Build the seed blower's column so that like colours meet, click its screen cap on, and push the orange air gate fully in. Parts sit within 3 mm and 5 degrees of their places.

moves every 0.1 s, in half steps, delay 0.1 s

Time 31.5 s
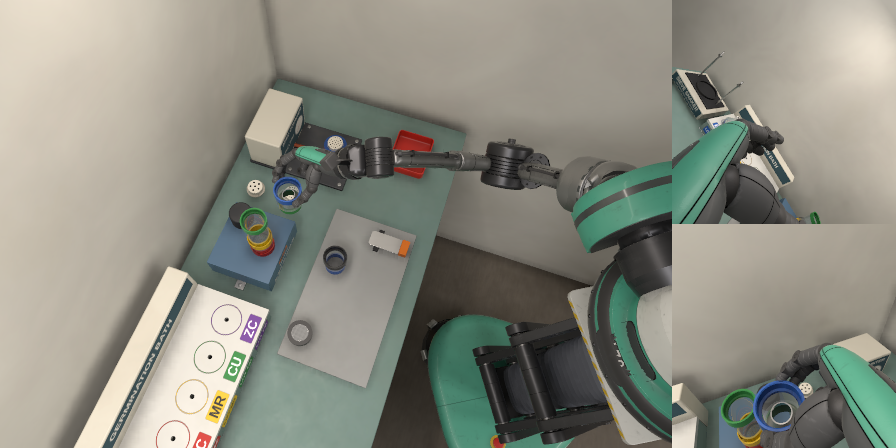C566 R473724367444574462444500583051t515512624i524578625m506579625r490542556l478542551e588730383 L530687234454502589588486546096t515512623i521394624m504394625r487393622l472396602e633745193

R435494480500496500500
R451502482
R472506490
Rt502523496r499501500
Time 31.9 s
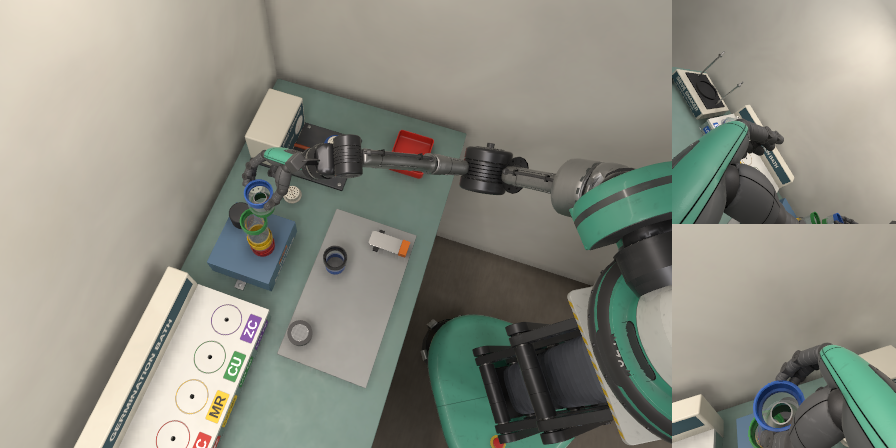C566 R460722363446574460441500581051t515512624i524578625m506579625r490542556l478542551e576726377 L530687234454502589588486546096t515512623i521394624m504394625r487393622l472396602e633745193

hold
hold
hold
R495502491501500502500
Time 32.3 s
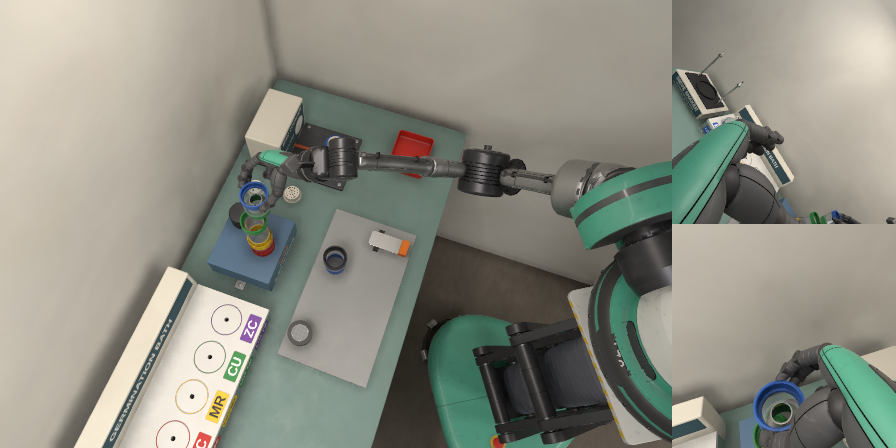C566 R459722363446574460441500581051t515512624i524578625m506579625r489543556l478542551e575726376 L530687234454502589588486546096t515512623i521394624m504394625r487393622l472396602e633745193

R489504485
R486506481
R487508483
R490512486e494498494
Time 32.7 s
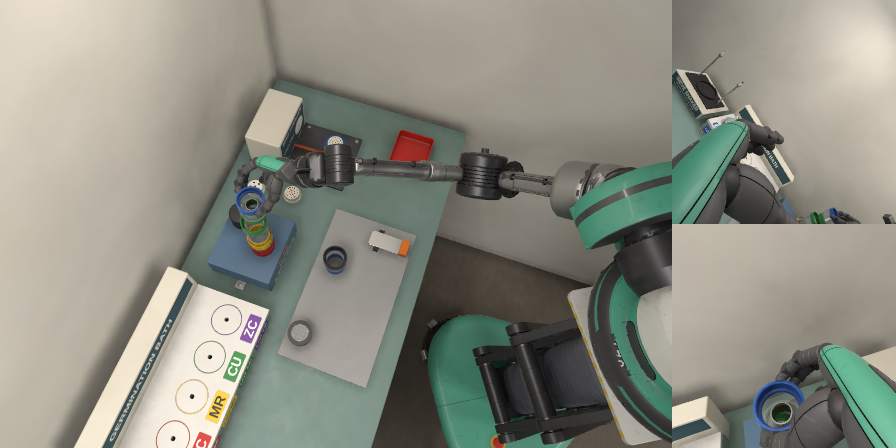C566 R456723360445574460441499581051t515512624i524578625m506579625r489543556l478542551e574726375 L530687234454502589588486546096t515512623i521394624m504394625r487393622l472396602e633745193

R493518492e499500498
R498520499
R502524499
R502522499
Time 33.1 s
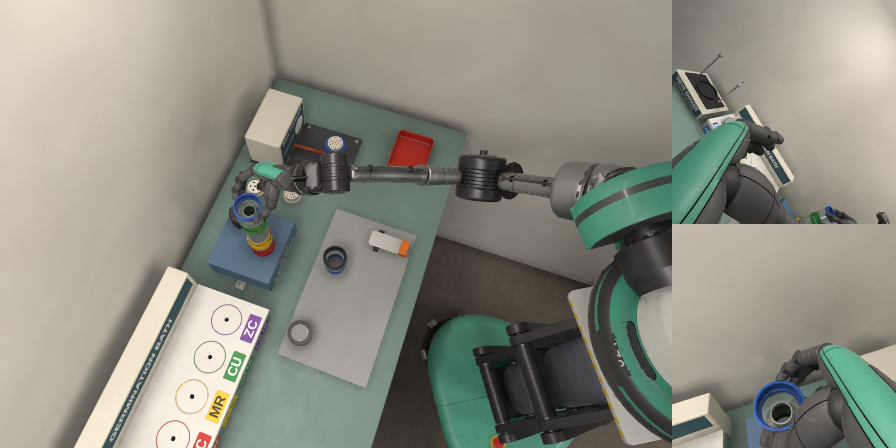C566 R455728358445574460441499581051t515512624i524578625m506579625r489543556l478542551e574726374 L530687234454502589588486546096t515512623i521394624m504394625r487393622l472396602e633744193

R502518499
R502510499
hold
hold
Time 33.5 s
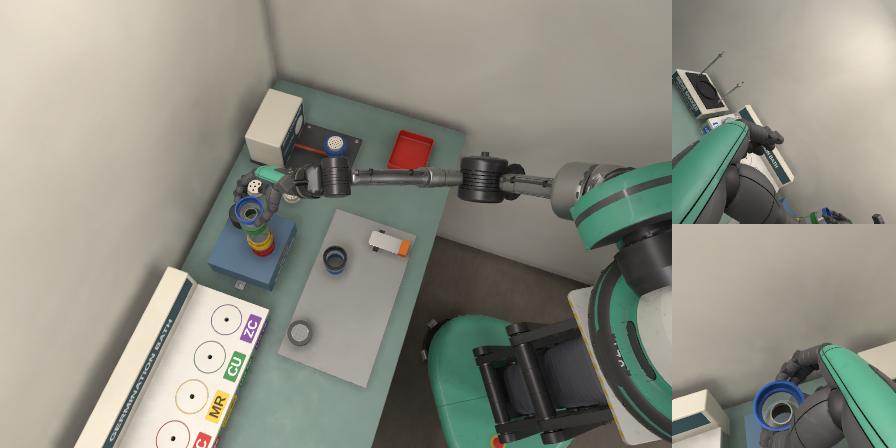C566 R455730358445573460441499581051t516512624i524578625m506579625r489543556l478542551e575727373 L530687234454502589588486546096t515512623i521394624m504394625r487393622l472396602e633744193

hold
R500500500t501517498i499491499m499491498
R498498501t500506500i500497500m500497500
Rt500499500i500501500m500501500
Rt500499500i500501500
Rt500499500i500502500m500502500
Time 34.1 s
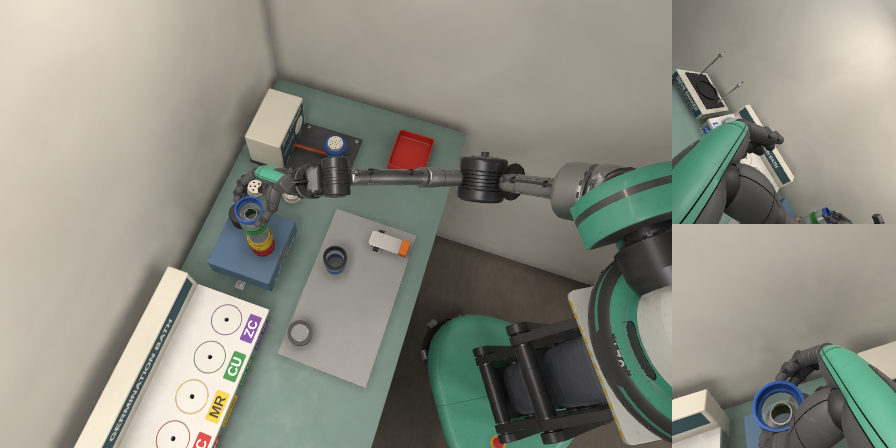C566 R455730358445574460441499581055t516510624i524580625m506581625r489543556l478542551e575727373 L530687234454502589588486546096t515512623i521394624m504394625r487393622l472396602e633744194

Rt500498500i500502500m500502500
Rt500495500i500507500m500506500r500499501l500499501
Rt500490500i500512500m500511500r500499504l500498504
Rt499488500i499515500m500514500l500499503
R502496501t499492500r500499507l501498503
R510480505l501499504
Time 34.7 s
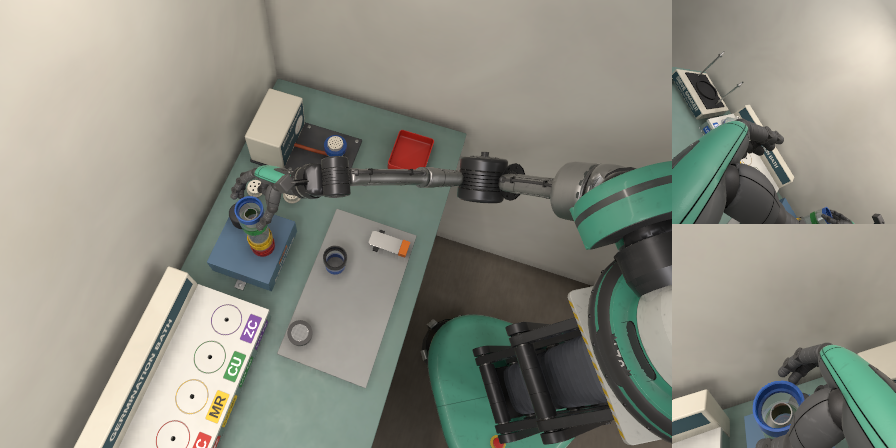C566 R455730358445574460441499581079t515499625i524594626m506593626r490541560l478540554e575727373 L530687234454502589588486546096t515512623i521394624m504394625r487393622l472396602e633744194

R521464513i500501500r500499505l501499504
R539460518500502500500l501500503
R555474515
R566512505500504500500l500500501
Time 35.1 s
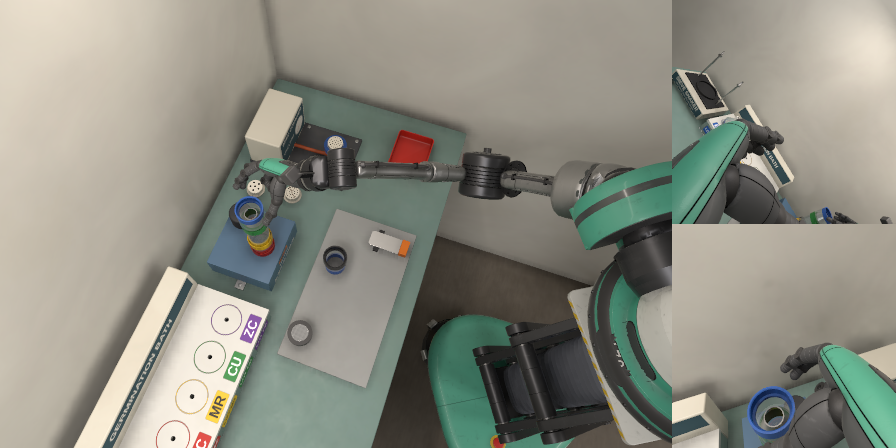C566 R461724361445574461442499581084t515497624i524596625m506596625r490540565l479539559e579727378 L530687234454502589588486546096t515512623i521394624m504394625r487393622l472396602e633744194

R574550496498506501500l500500501
R578574489499508502500e585540520
R579576486499506502500
R579576486498506501500
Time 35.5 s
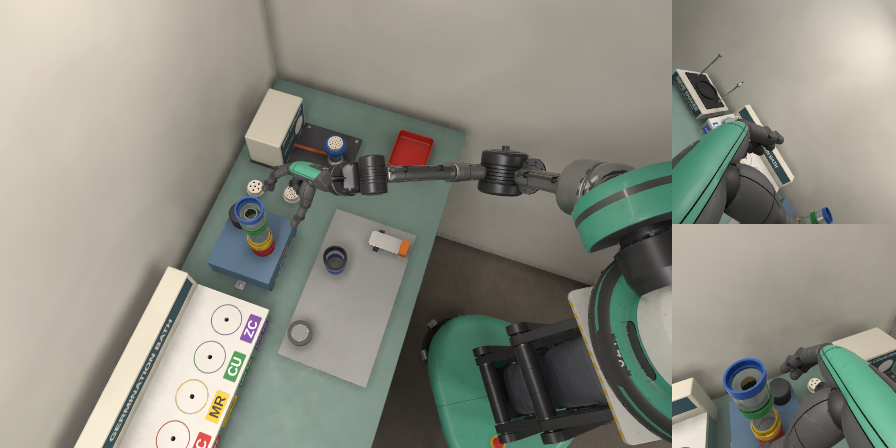C566 R474732360443573463445499583084t515497624i524596625m506596625r490540566l478539559e590733381 L530687234454502589588486546096t515512623i521394624m504394625r487393622l472396602e633744194

R580578488498506501500
R580576488498508501500
R578576489498508501500
R573576486498506501500e586520488
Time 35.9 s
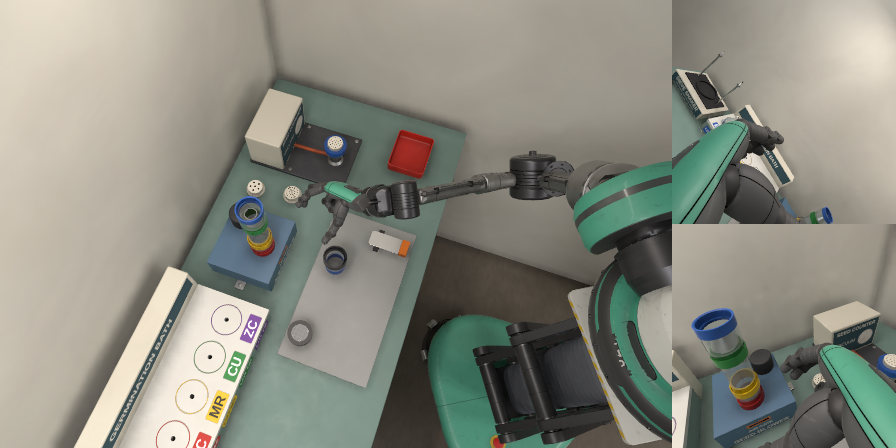C566 R490747358440572465449499586084t515497624i524596625m506596625r490540566l478539560e608740381 L530687234454502589588486546096t515512623i521394624m504394625r487393622l472396602e633744194

R567578486499506502500e579514484
R549580483e562514477
R528580483500504500500e541514471
R508572485e515514473
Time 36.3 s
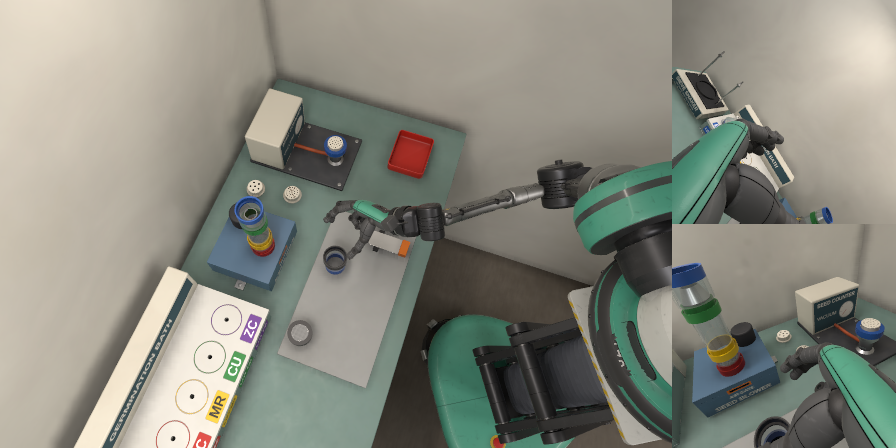C566 R503763355438570466452500588084t515497624i524596625m506596625r490540566l478539560e625744378 L530687234454502589588486546096t515512623i521394624m504394625r487393622l472396602e633744194

R496556487500502500500e502512479
R493530492
R497510497
hold
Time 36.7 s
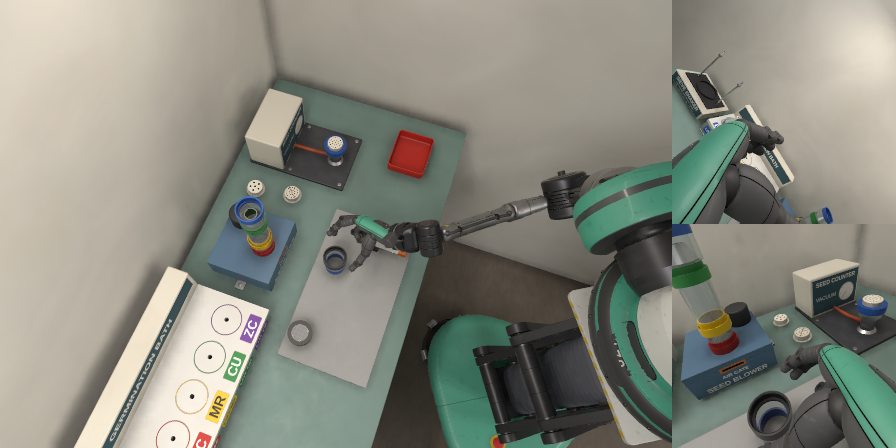C566 R503774353437570467454500589084t515497624i524596625m506596625r490540566l478539560e626746373 L530687234454502589588486546096t515512623i521394624m504394625r487393622l472396602e633744194

hold
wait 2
R498498501
hold
hold
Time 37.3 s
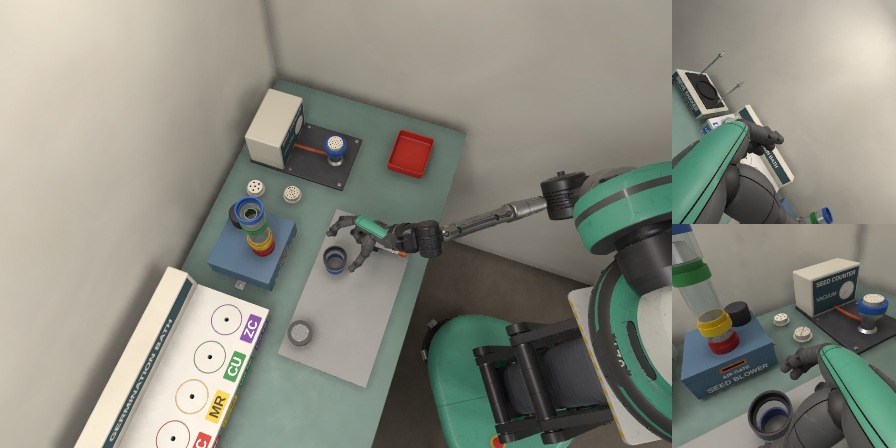C566 R503774353437571467454500589084t515497624i524596625m506596625r490540566l478539560e626746373 L530687234454502589588486546096t515512623i521394624m504394625r487393622l472396602e633744194

hold
R493516496t500505500i500495500m500495500
R483532493t500511500i500489500m500489500
R481540491t500511500i500488500m500488500
R485534492t500511500i500489500m500488500
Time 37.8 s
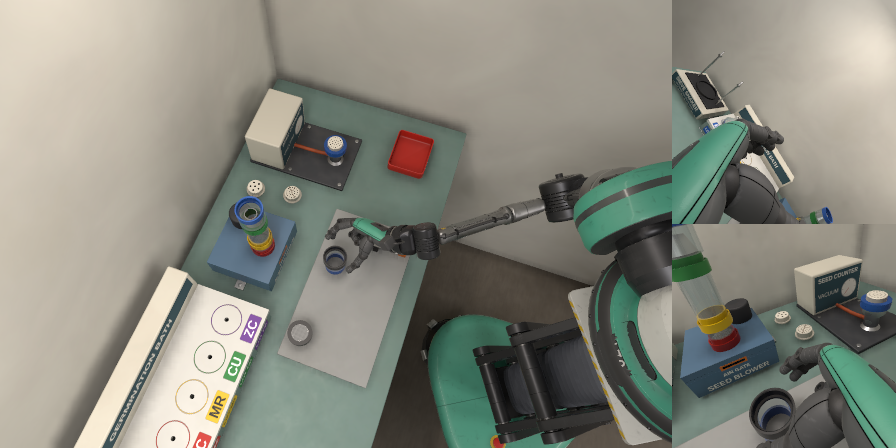C566 R501777352437570467454500589074t515502625i524591625m506591625r490540566l478539560e625747372 L530687234454502589588486546096t515512623i521394624m504394625r487393622l472396602e633744194

R492520494t500511500i500490500m500490500
Ri500495500m500495500
R500500500498500501500t500498500i500500499m500499500
Rt501506500i500497500m500496499r500500499l501500499
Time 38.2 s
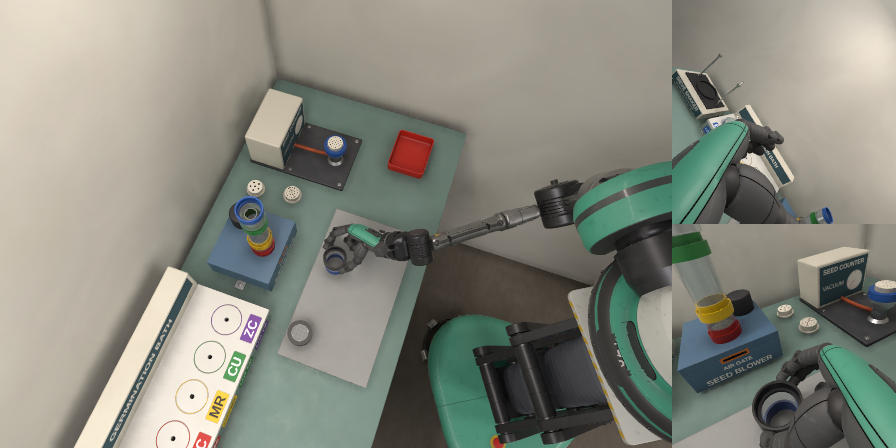C566 R499782351437571467454500589054t515512625i524580626m506580626r490540566l478539560e623748369 L530687234454502589588486546096t515512623i521394624m504394625r487393622l472396602e633744194

Rt501515498i499493499m500492498r500500497l501500497
Rt501523496i499490499m500490497
Rr500500497
R500494500t501523496i499488498m500488497r500500497l501501497
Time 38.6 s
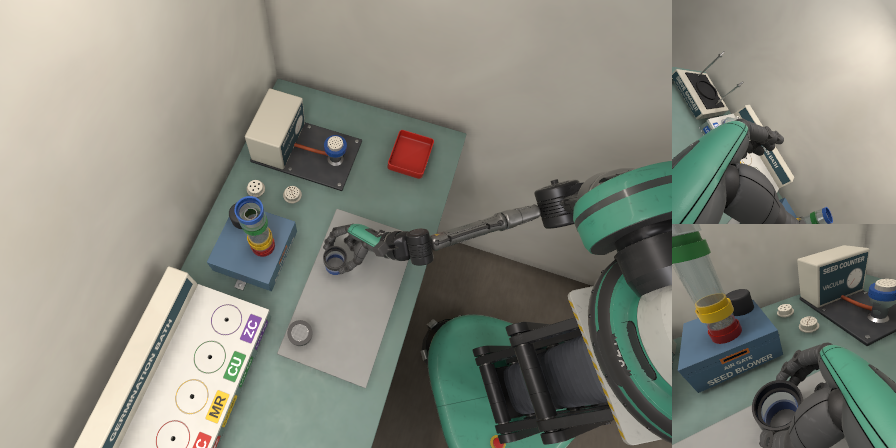C566 R499782351437570467454500589051t515513624i524579625m506579625r490540563l479539557e623748369 L530687234454502589588486546096t515512623i521394624m504394625r487393622l472396602e633744194

R500474500i499488499
R501452502r500500497e494492516
R500444500r500501497l500500498e491492519
R500450500
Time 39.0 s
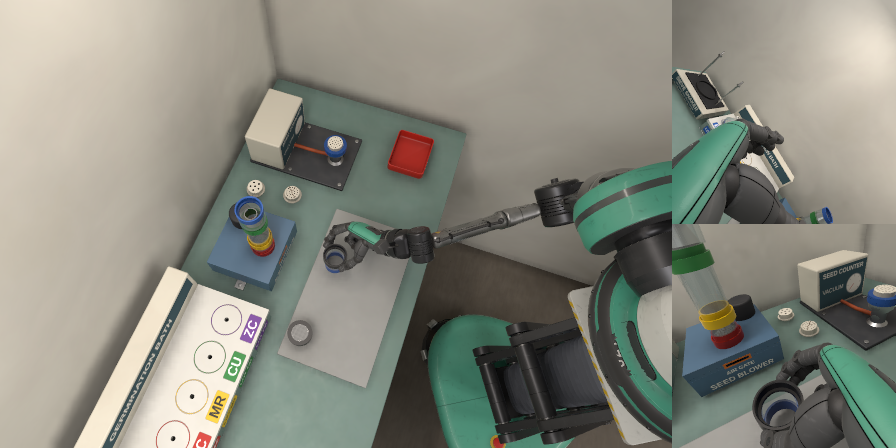C566 R499777351437570467454500589051t515513624i524579625m506579625r490540560l479540554e623748370 L530687234454502589588486546096t515512623i521394624m504394625r487393622l472396602e633744194

R500470500
Rr500501498l500501498
R500498500
hold
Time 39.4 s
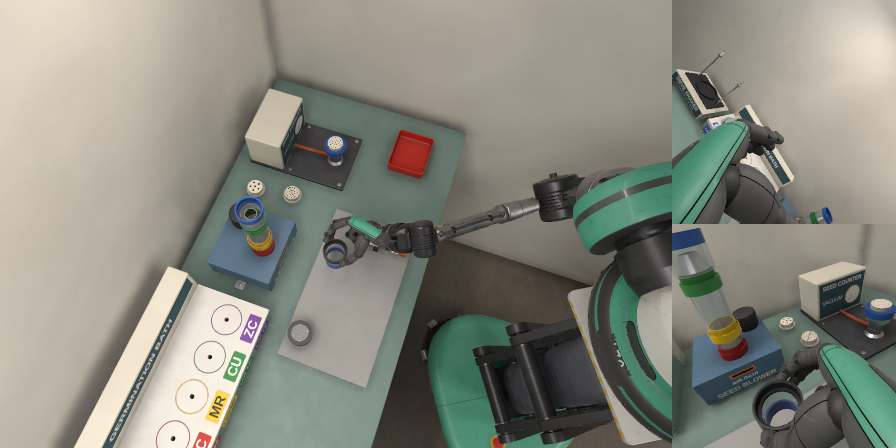C566 R499771351437570467454500589051t515513624i524579626m506579625r490541558l478540552e622747372 L530687234454502589588486546096t515512623i521394624m504394625r487393622l472396602e633745193

R498496501r500501499l500501499
R492480500
R484460503500498500500
R475434506500496500500
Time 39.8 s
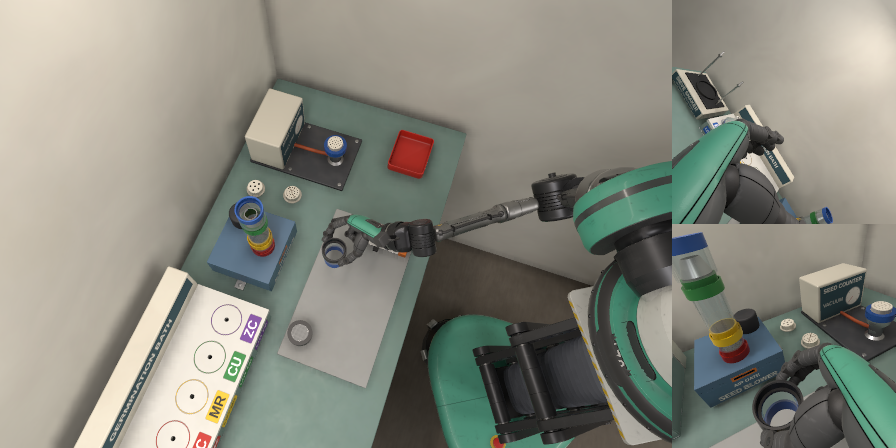C566 R498767351437570466453500588051t515513624i524579626m506579625r490542556l478541551e620747373 L530687234454502589588486546096t515512623i521394624m504394625r487393622l472396602e633745193

R469416507500494500500e453482525
R462402507500492500500e443478526
R461398508500492500500e438476523
R461398508500494500500e434476516
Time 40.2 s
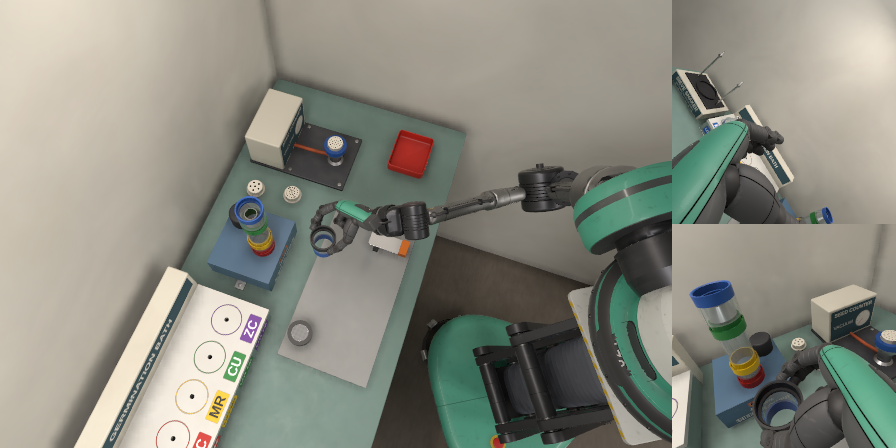C566 R491749352439570464449500586051t515513624i524579626m506579625r490542556l478541551e609743377 L530687234454502589588486546096t515512623i521394624m504394625r487393622l472396602e633744194

R461398508500494500500e431474515
R461398508501494502500e430470511
R459400508501492502500e430466509
R456400507500492500500e426460504
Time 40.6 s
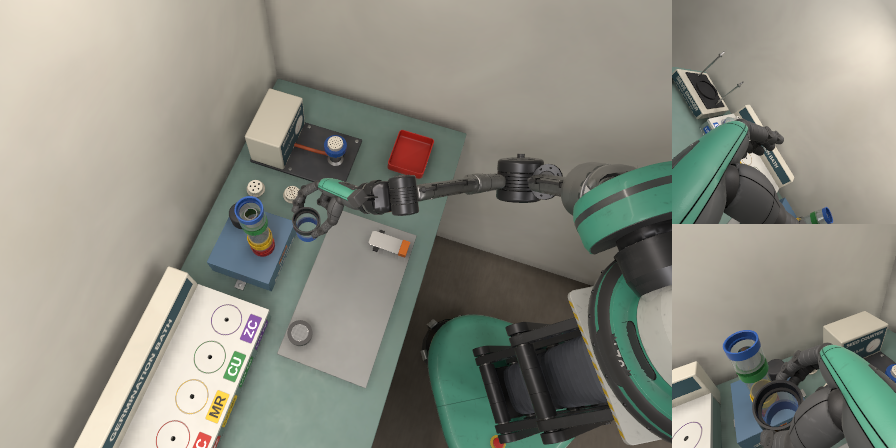C566 R484731354440570462446500584051t515513624i524579626m506579625r490542556l478541551e599739379 L530687234454502589588486546096t515512623i521394624m504394625r487393622l472396602e633745194

R452402508500494500500e425456500
R442412509499494502500
R431430513499494502500
R422460513
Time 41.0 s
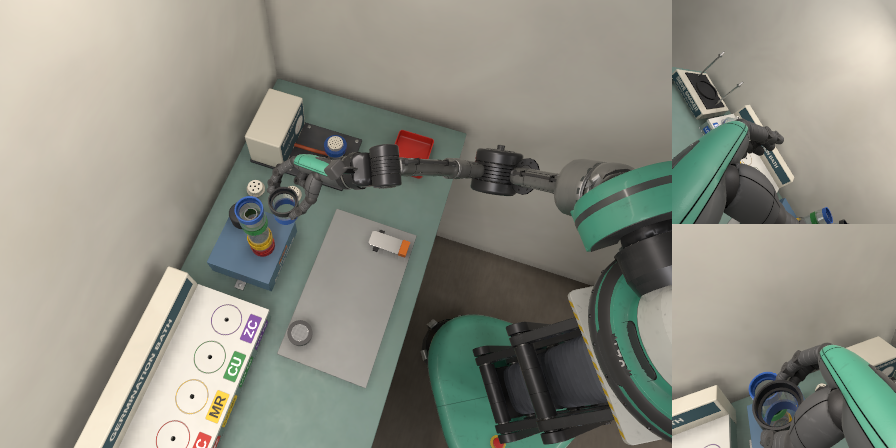C566 R473712355442570458442500581051t515513624i524579626m506579625r490542556l478541551e584730379 L530687234454502589588486546096t515512623i521394624m504394625r487393622l472396602e633744194

R422486513500498500500
R432504510
R447508510
R470508505
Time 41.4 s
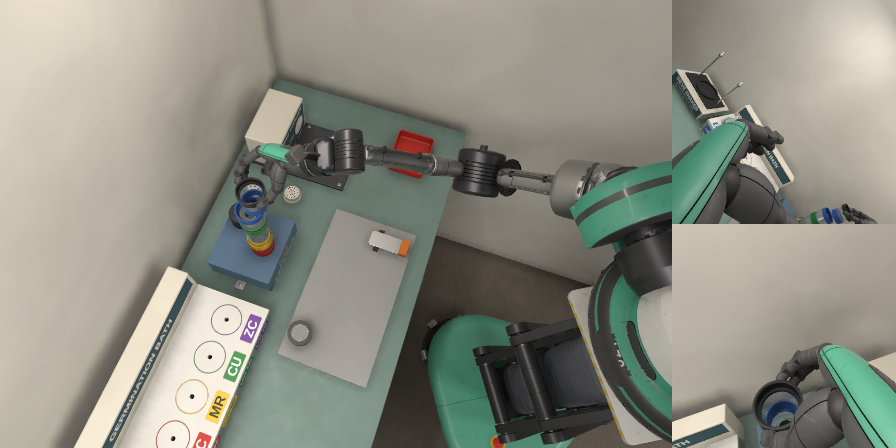C566 R457709358443570457440500580051t515513624i524579626m506579625r490542556l478541551e571722374 L530687234454502589588486546096t515512623i521394624m504394625r487393622l472396602e633744194

hold
hold
hold
hold
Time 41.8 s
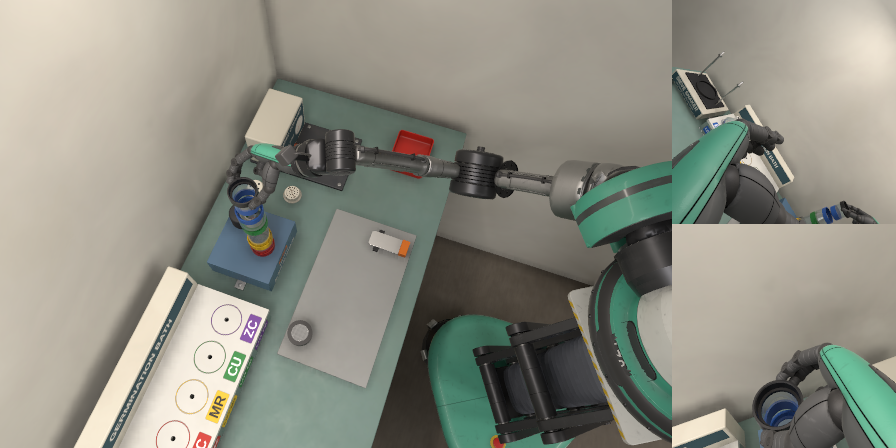C566 R456710358442570457441500580051t515513624i524579626m506579625r490542556l478541551e570722373 L530687234454502589588486546096t515512623i521394624m504394625r487393622l472396602e633744194

hold
hold
R500500500
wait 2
R500508500
R500514500502500499500
R500518500
